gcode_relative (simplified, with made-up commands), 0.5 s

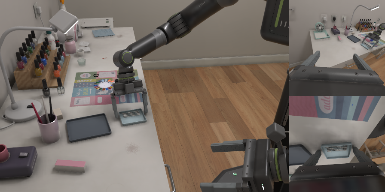R 388 -473 19, 23 40 -89, -86 51 0, 107. L 590 -12 204, 33 -86 -39, -93 -37 4, 110. Camera 1016 185 669, -62 -58 -54, -68 73 0

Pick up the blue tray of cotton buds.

T1 G91 G1 X0.4 Y0.0 Z-0.3 A-0.4 B0.1 C0.1 S100.4
